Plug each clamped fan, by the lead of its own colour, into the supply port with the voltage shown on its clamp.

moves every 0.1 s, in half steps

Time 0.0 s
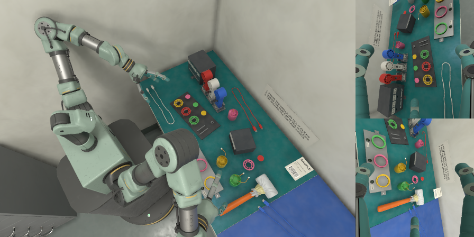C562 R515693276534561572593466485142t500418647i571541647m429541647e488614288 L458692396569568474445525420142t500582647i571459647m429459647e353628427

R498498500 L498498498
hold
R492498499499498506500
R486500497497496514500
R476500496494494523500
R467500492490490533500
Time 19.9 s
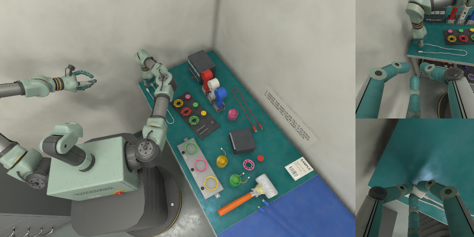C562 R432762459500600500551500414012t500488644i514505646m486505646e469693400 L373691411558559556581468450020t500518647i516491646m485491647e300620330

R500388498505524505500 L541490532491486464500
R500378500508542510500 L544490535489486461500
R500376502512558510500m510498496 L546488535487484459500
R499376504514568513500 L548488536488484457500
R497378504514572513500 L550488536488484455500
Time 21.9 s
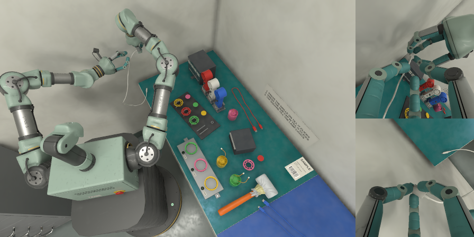C562 R430690464497594535425521437012t500488644i514506646m487506646e476656392 L413688447570512571528404489020t500518647i516491646m485491647e325642367

L522506524
L514504513
hold
Rt500500499 L502498498
hold
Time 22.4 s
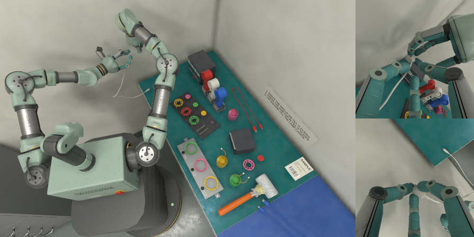C562 R430690464497594535425521437012t500488644i514506646m487506646e476656392 L416689450570512571527404489020t500518647i516491646m485491647e328645369

hold
hold
hold
hold
R496498497 L497494495
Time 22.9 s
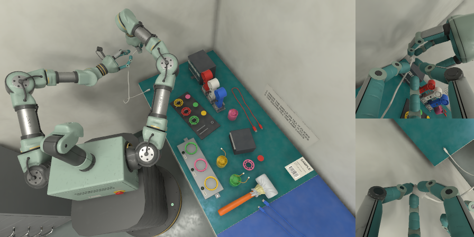C562 R430690464497594535425521437012t500488644i514506646m487506646e476656392 L416689450570512571528404489020t500518647i516491646m485491647e328645369

L497494493
hold
Rt500500501
hold
hold
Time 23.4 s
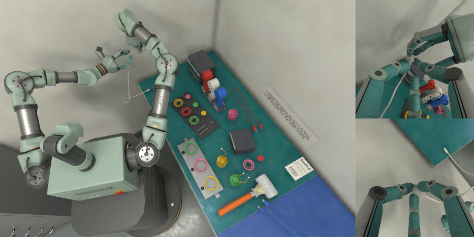C562 R430690464497594535425521437012t500487644i514506646m487506646e476656392 L416688449570512571528404489020t500518647i516491646m485491647e328644369

hold
hold
hold
L516502513498498510500
L533508531497494518500
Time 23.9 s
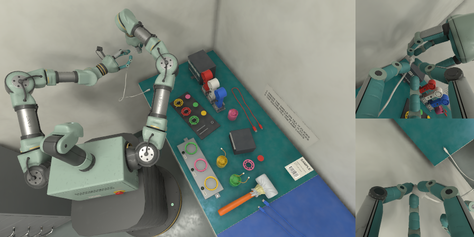C562 R430690464497594535425521437012t500487645i514506646m487506646e476656392 L417689450569514571530405490020t500518647i516491646m485491647e328644369

L544510539496494520500
L542512536497494518500
L531508530
L522508524
hold
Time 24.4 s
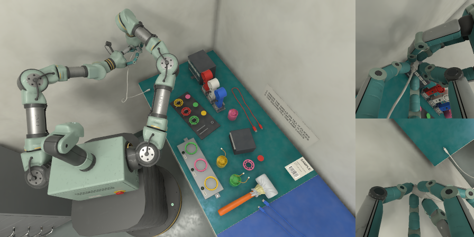C562 R430690464497594535425521437012t500487645i514506646m487506646e476656392 L424692458565522573539408493020t500518647i516491646m485491647e342643371

R495496495
L500498498
hold
hold
Ri489499495
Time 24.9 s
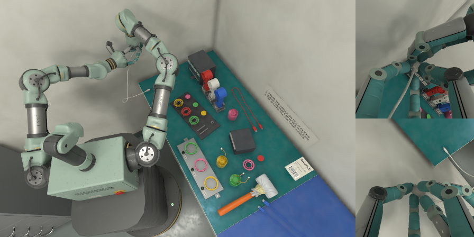C562 R430690464497594535425521437012t500487645i514506646m487506646e476656392 L425692459565522573539408493020t500518647i516491646m485491647e343644371

hold
hold
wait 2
L496496497t500497500i498501500m502502500
L496496499t500497499i497502499m504502498
Lt500494498i493504497m508505496
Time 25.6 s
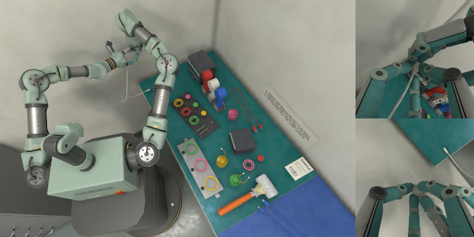C562 R430690464497594535425521437012t500487645i514506646m487506646e476656392 L424692459565522573539408493016t500516647i514492646m486492647e343644371

Lt500495500i496502500m504503500
Lt500497501m502501501
Lt500498501i499501502m496498502
Lt500496501i497502501
Lt500495500i496502500
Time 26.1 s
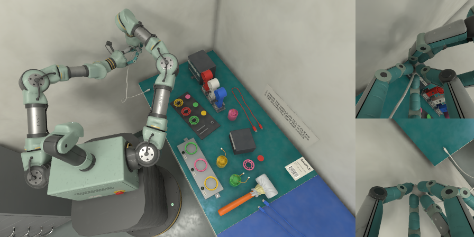C562 R430690464497594535425521437012t500487645i514506646m487506646e476656392 L424692459565522573539408493008t500511647i510494647m488493646e342644371

Ri489499496m512498495 Lt500495500i495503500
Rt500501499 Lt500499499i495503499
Lt500497498i496503497m504502498
Lt500493496i493505494m508505496
Ri488499495 Lt500491495i490507492m511506494
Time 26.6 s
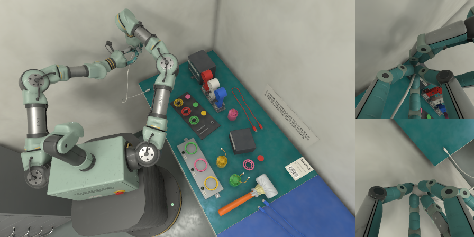C562 R430690464497594535425521437012t500487644i515506646m488506646e476656392 L424692459565522573539408493003t500507646i507495647m489494646e342644371

Lt500493496i491506494m508504496
Rt500499500i489500495m509499496 Lt500495497i493505495m506503497
Rt500498501i490500496m508499497 Lt500494497i491506495m507504497
Lt500495498i492505496m505503498
Rt500500501i492498497m506498497
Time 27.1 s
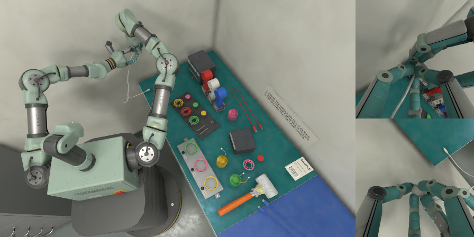C562 R430690464497594535425521437013t500486645i515506646m487506646e476656392 L424692459565522573539408493003t500507646i508495647m490494645e342644371

Rt500501500i492497497m506497497 Li492506495m506504497
Rt500502499i491497496m507497496 Lt500493497i491506494m508505496
Rt500501499i491498496m506498497 Lt500494497i492506495m506504497
Rt500499500i494500497m504499498
Rt500495501i499502499m499502500
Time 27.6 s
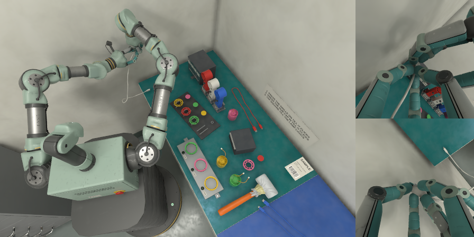C562 R430690464497594535425521437013t500486644i515506646m487506646e476656392 L424692459565522573539408493002t500506646i507495647m490494646e342644371

Rt500493502i503505500m495505501
Rt500493502m494505501
Ri503505501m495504501
Ri502504500
hold
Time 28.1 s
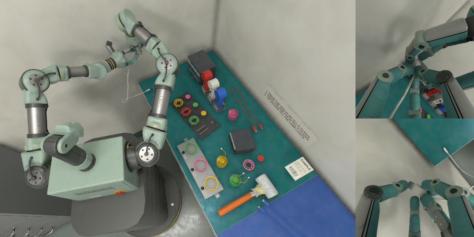C562 R430690464497594535425521437027t500479647i519511647m481511647e476656392 L424692459565522573539408493002t500506646i508495647m490494646e342644371

Ri500501500
Ri499499500
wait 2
R506474489 L491490482
R513454484500498500500 L484484466502500500500
R519448477498490498500 L470484454505506505500e471472482
R515466474497476495500 L457488447510512510500e448482484
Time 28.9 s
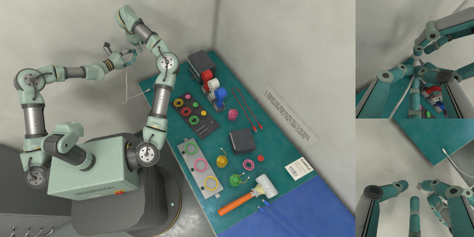C562 R432684462497594534427521435027t500478647i518511646m481511647e477653391 L422690454566521572540409491002t500506646i508495647m490494646e341641369

R504510478493458493500 L437502447517520519500e416502490
R491552484488440490500 L422514451524526525500e387526493
R482584488484430487500 L409524454529532530500e367546493
R478594488485426485500 L407526454531534532500e358564489
R478596486485426485500 L409526454529534532500t500493497i490506494m508505496e354580485
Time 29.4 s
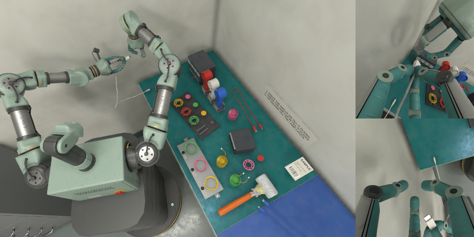C562 R430696459492597523463519409027t500478647i518511646m481511647e478657392 L406694445575523562552421467002t500506646i508495647m490494646e320644366

R481594484487426485500 L418522452527532530500t500492496i489507493m509505495
R481594484487426485500 L429518458523528527500m509506495
R480592486486426487500 L437516466522524523500t500494497i492505495m506504497
R480594488484426487500 L448512474517518517500
R480596488484426487500 L455510481514514513500
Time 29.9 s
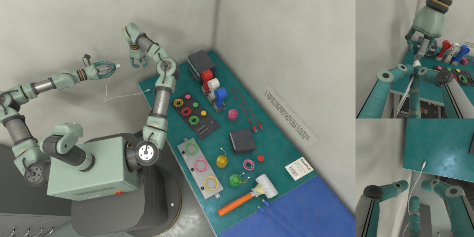C562 R426716456494599509515510402027t500478647i518511646m481511647e475665396 L392698438581528552556437447002t500506646i507495647m490493646e293667362

R480598486487430485500 L470504484
R483600484486434487500 L490500486505506505500
R490602488490450490500
R493604493495468495500 L505496493
R499594496498486498500
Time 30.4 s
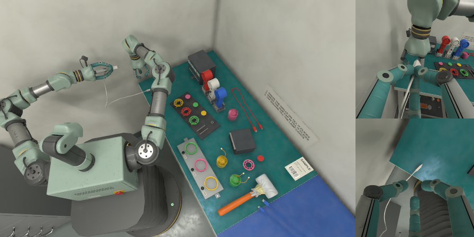C562 R423738454500600500551500414027t500478647i518511646m481511647e469675399 L390699436581529550556440443002t500506646i507495647m490493646e288677360

R499576496
R501546496
hold
hold
hold
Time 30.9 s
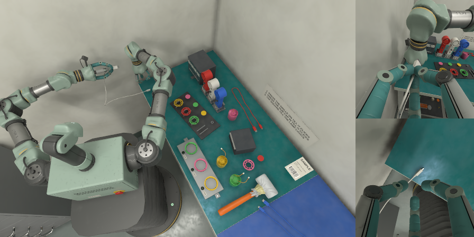C562 R423746454500600500552500414027t500478647i518511646m481511647e469681400 L390699436582529550556440443002t500506646i507495647m490493646e288677360

hold
R500498498
L505498497
hold
L505498495
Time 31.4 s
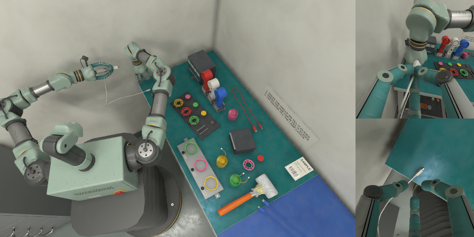C562 R423746454500600500552500414027t500478647i518511646m481511647e469681400 L390699436582529550556440443002t500506646i507495647m490493646e289677361

hold
hold
hold
R507516493499490504500 L503498496
R514536490498480510500
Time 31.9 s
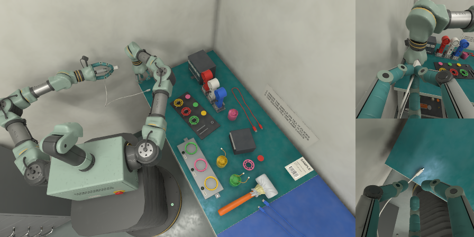C562 R424747454499600500554500416027t500478647i518511646m481511647e469681400 L390699436582529550556440443002t500506646i507495647m490493646e289677361

R523560486497468514500
R525572486497462516500
R523572488499466516500
R518568489500472512500
R510560492500482508500e504552499
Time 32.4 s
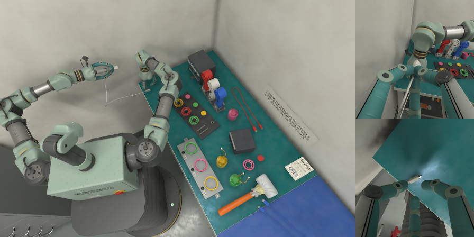C562 R428761452490599497571505430027t500478647i518511646m481511647e476691398 L390699436582529550556440443002t500506646i507495647m490493646e289677361

R505554493499490504500
R501548496
R501540496
R500526498
R501512496
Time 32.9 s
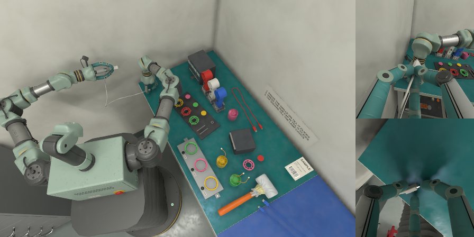C562 R428770452489599496573506432027t500478647i518511646m481511647e476698398 L390699436582529550556440443002t500506646i507495647m490493646e289677361

hold
hold
hold
hold
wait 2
R502496498
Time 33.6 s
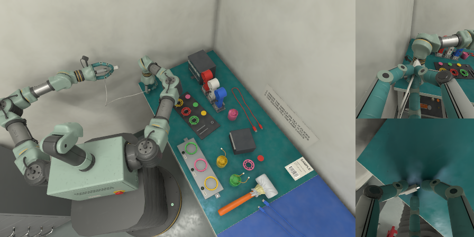C562 R428771452489599496573506432027t500478647i518511646m481511647e476698398 L390699436582529550556440443002t500506646i507495647m490493646e289677361

hold
hold
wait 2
R498500498
R499504496
R499506496
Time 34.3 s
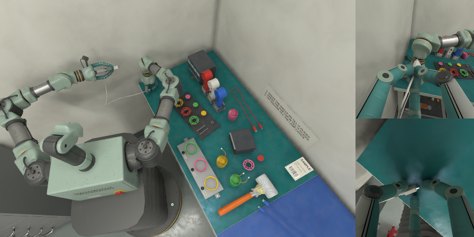C562 R428771452489599496573506432027t500478647i518511646m481511647e476698398 L390699436582529550556440443002t500506646i507495647m490493646e289677361

R499506496
Rt500505500i496497500m505497500
hold
Rt500505500
Rt500505500i496498500m505497500
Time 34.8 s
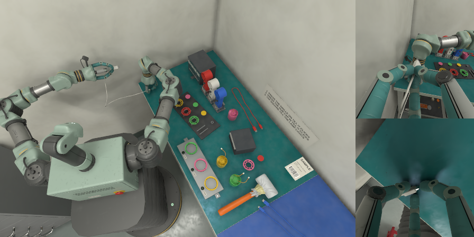C562 R428772452489599497573506432019t500483647i516509646m485508647e476699398 L390699436582529550556440443002t500506646i507495647m490493646e289677361

R499500496t500505500i496498500m505497500
Rt500505500m505497500
R499500496t500505500i496497501m505497500
Rt500502499i498498499m504498498
Rt500505497i493496496m508496495
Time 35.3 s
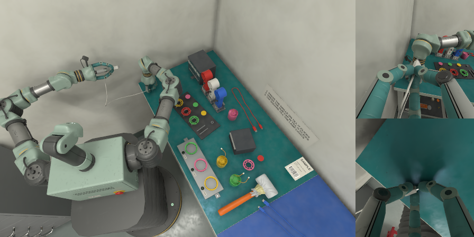C562 R428771452489599497573506432011t500488648i513508647m489507648e476698398 L390699436582529550556440443002t500506646i507495647m490493646e289677361

Rt500508495i490494494m511494493
Ri491495495m510494494
Rt500507496m509494494
hold
hold
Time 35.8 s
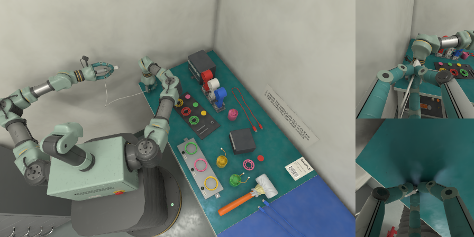C562 R428772452489599496573506432009t500488646i512507646m490506646e476699398 L390699436582529550556440443002t500506646i507495647m490493646e289677361

R501490496 L499492494498500500500
R501482496 L495488493496498497500
R500470498t500506497i494497497m507495496 L494480491493498497500
R500462498t500504498i495497498m505496497 L490476488491498494500
R500446498 L488470486489498494500
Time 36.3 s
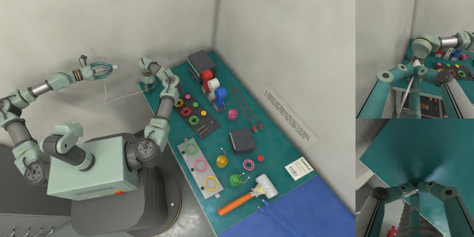C562 R428769452489599496573506432009t500488646i512507646m490506646e477697398 L390697436582529550556438445002t500506646i507495647m490493646e288676360

R499428496502498500500t500505498m506496497 L485466485487496493500
R489406496509494504500i495497497 L483460483485496491500
R479392494521490508500 L481454482483496491500
R463388493536482515500 L479450480480496488500
R449388490551474520500 L478446477478494488500
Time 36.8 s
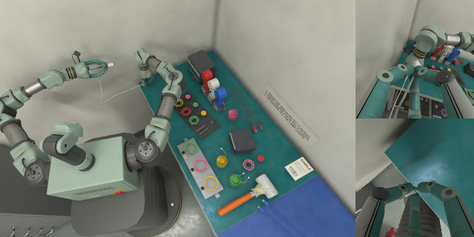C562 R425751452485599505576515436010t500488646i512507646m489506647e482687397 L385689433582529549553429454002t500506646i507495647m490493646e285673356

R439392488559470523500t500506497i494496497m507495496 L474440477476494487500
R437394490563468524500t500507496i493496496m508494495 L472436476474494487500
R435394490562468526500i492496496m509494495 L470434476474494485500
R434396492564466526500t500507497 L470436476474494485500
R434398492564466526500 L470436478474494485500
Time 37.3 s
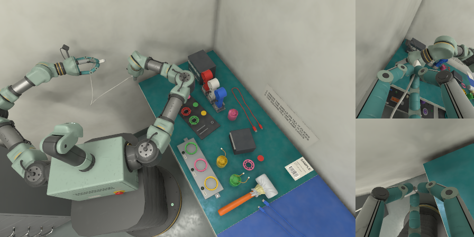C562 R412729452464585540581549468009t500488646i512507645m490506646e494684392 L380677429583530547547417470002t500506646i507495647m490493646e281668351

R434398492565466524500 L472438478474494487500
R436396492565466524500 L474442479476494487500
R436396494565466524500 L475446481478496488500
R436398494562466526500t500506497i494496497m508494496 L479452482482496488500
R436402494562468526500t500507497i493495497m509494495 L483456484483496491500
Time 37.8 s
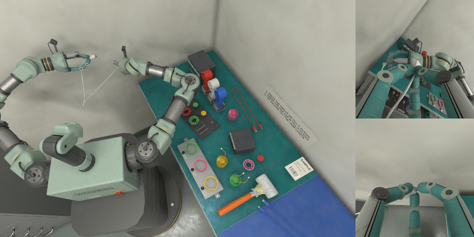C562 R399710451442556559574566510009t500488646i512508645m490506646e498687390 L375667425584530546540410485002t500506646i507495647m490493646e279663347

R442410495557470523500 L484462487485496493500
R448420494551474520500 L486466487487496493500
R460434496542478516500i492496496 L488474490489498494500
R470450496532484514500t500505498i495497498m506495497 L492478490491498494500
R482468499 L495486493
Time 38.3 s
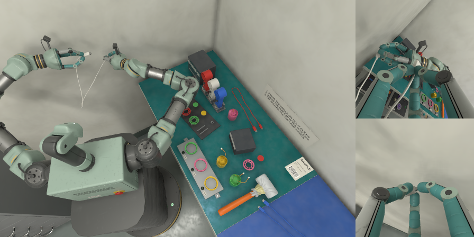C562 R387691451424522561558565549009t500488647i512507646m490506647e497693391 L371660423584530545535406496002t500506646i507495647m490493646e278660344

R490484498509496504500
Rt500505497i495497497m506495496
hold
hold
hold
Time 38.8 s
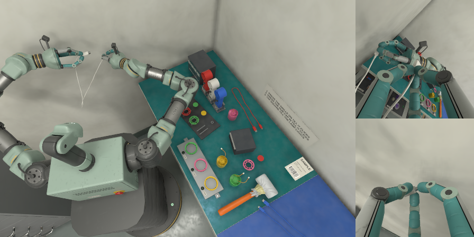C562 R386690451422519560556564553010t500488646i512507646m489506647e496694391 L371659423585530544534406497002t500506646i507495647m490493646e278660344

B500500497
B499498489
B498497478
B497495467
B496494456
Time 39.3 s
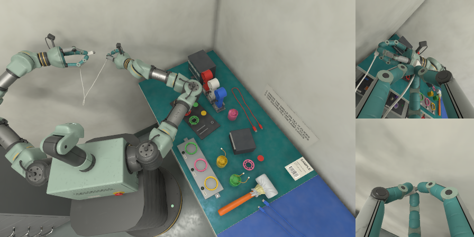C562 R395690451426519564559564550010t500488646i512507646m489506646e502694385 L379659424587529540534406496002t500506646i507495647m490493646e282660350

B495492446
B495491437
B494490430
B493489425
B493489420
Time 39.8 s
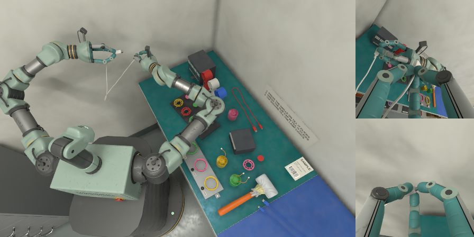C562 R437690446442519579569564535010t500488646i512507646m489506646e526694358 L415659424594530519532406488002t500506646i507495647m490493646e303660373

R501496494 B493489417
B492489415
B492488416
B493488417
B493489421
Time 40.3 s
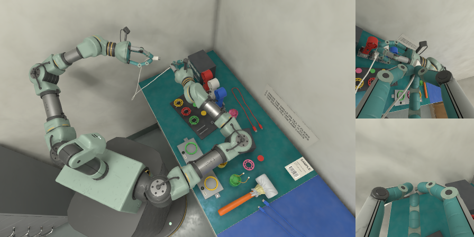C562 R482690429465519592575564516010t500488646i512507646m489506646e547694316 L455659412595530494528406480002t500506646i507495647m490493646e338660395

B493490426
B494490433
B495491440
B496493449
B496495459
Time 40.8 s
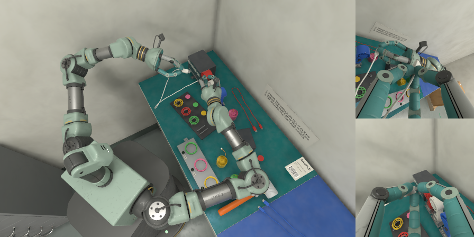C562 R521690400490518598577564496010t500488646i512507646m489506646e553694280 L491659392591530470522406473002t500506646i507495647m490493646e369660405

B497496470
B498497482
hold
hold
hold
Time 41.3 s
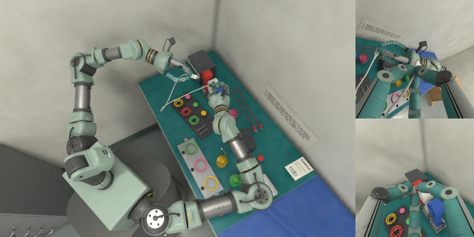C562 R529690392496519598577564491010t500488646i512507646m489506646e554694270 L497659386589530464520406472002t500506646i507495647m490493646e377660406

hold
hold
hold
hold
hold
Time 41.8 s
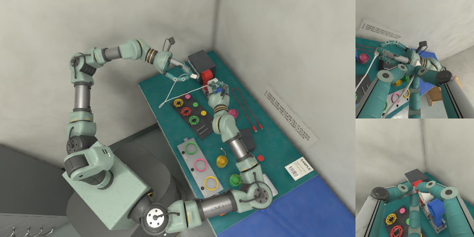C562 R528690393496519598577564491010t500488646i512507646m489506646e554694270 L497659386589530464520406472002t500506646i507495647m490493646e377660406

hold
hold
L489514516498494500500
L476534538496486499500
L461558566494476499500
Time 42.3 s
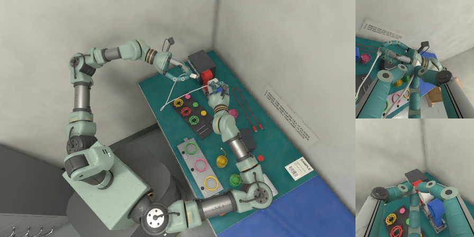C562 R529690393496519598577564491010t500488646i512507646m489506646e554694270 L496661388590529467521406473002t500506646i507495647m490493646e375661406

L451574586494470499500
L444588601492466499500
L440596611492462499500
L438600612490462498500
L438600612492460499500
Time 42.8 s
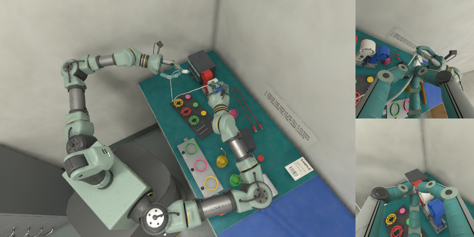C562 R528690393496519598577564491010t500488646i512507646m489506646e554694270 L487677407595527485524405483001t500506646i507496646m489493646e360671406

L438600612490460498500
L440600615492460499500
L440600615490460498500
L440600615492460499500
L440600613490460498500e484528497
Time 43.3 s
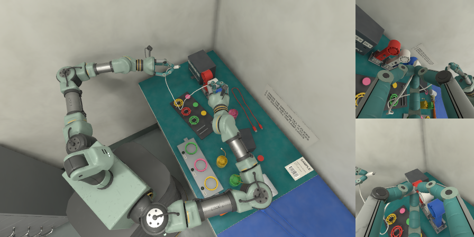C562 R528690393496519598577564491010t500488646i512507646m489506646e554694270 L473700434596525512526403498001t500506646i507496646m489493646e350679404

L440600613492460500500e494526501
L442600613490460500500e501534504
L447602610492462499500e509546506
L465608599492466499500
Re499502506 L488612585494474499500e541588512
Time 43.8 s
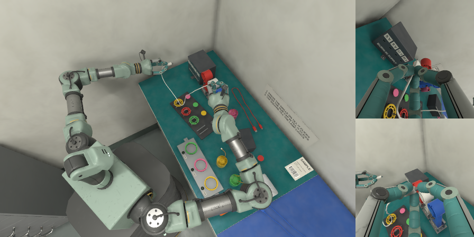C562 R528690393496519598577564491010t500488646i512507646m489506646e554694270 L462721458590526536524403511001t500506646i507496646m489493646e349687405

Ri496497498m505495497 L516612564498484500500e553614510
L534610545t500493497i491505495m508505496e558636503
L538598527500496500500t500492496i490506494m509506495e558626497
L532574516m510506494e550600493
L519542508t500494497i493504496m507504496e534564492
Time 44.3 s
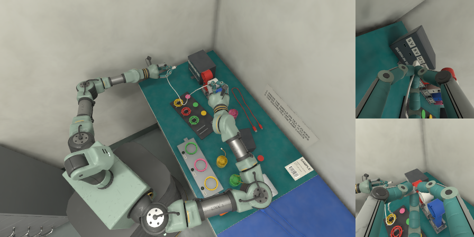C562 R528690393496519598577564491010t500487646i512507646m489505647e554694270 L467743469587527541523404514001t500506646i506497646m490494646e359709405

L508518501500498500500e521534496
Le514514501
L501498496
hold
hold
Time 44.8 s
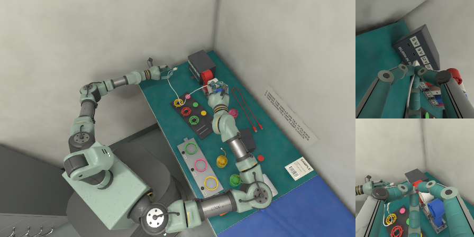C562 R528690393496519598577564491010t500487646i512507646m489505647e554694270 L468746469587527542523404514001t500506646i506497646m489494646e360713405

hold
hold
hold
hold
hold
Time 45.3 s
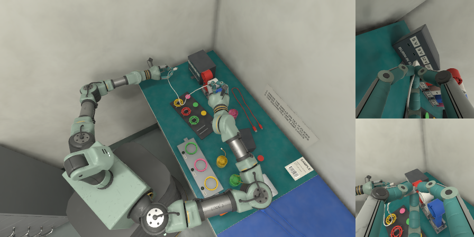C562 R528690393496519598577564491010t500487646i512507646m489505647e554694270 L468746469587527542523404514001t500506646i506497646m489494646e360713405

hold
hold
hold
hold
L518510512503500496500
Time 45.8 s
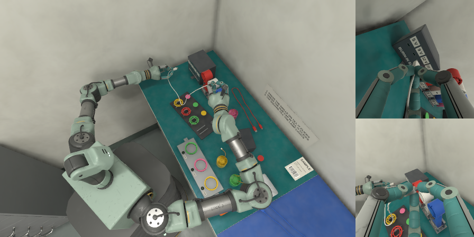C562 R528690393496519598577564491010t500487646i512507646m489505647e554694270 L468746469587527542523404514001t500506646i506497646m489494646e360713405

L535526529505498495500
L554548547507498493500
L556558557508496491500
L553556551506498491500
L544546539505498493500i492505495m508505496
